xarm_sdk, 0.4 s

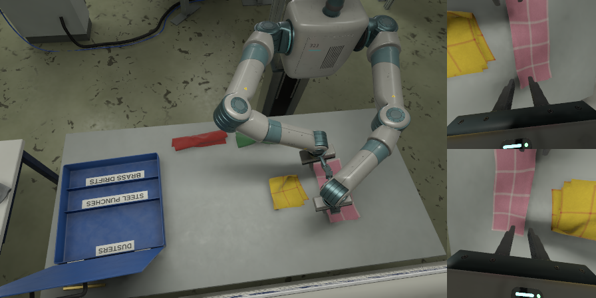R 520 -39 950, 0 34 -94, 1 -94 -34, 36. L 710 -35 950, 0 33 -94, -2 94 33, 38. Base. Camera 942 -543 2045, -45 8 -89, 11 99 4
right.set_servo_cartesian([520.1, -39.3, 950.4, -160.3, -0.1, 0.7])
right.set_gripper_position(239)
left.set_servo_cartesian([709.5, -35.3, 949.9, 160.6, 0.1, -178.9])
left.set_gripper_position(253)
base.move(0.0, 0.0, 0.0)

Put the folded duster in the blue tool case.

right.set_servo_cartesian([531.3, -45.1, 979.5, -168.1, -2.6, 16.4])
right.set_gripper_position(293)
left.set_servo_cartesian([695.4, 0.8, 979.6, 169.1, 0.5, -162.7])
left.set_gripper_position(293)
base.move(-0.1, 0.1, 0.0)
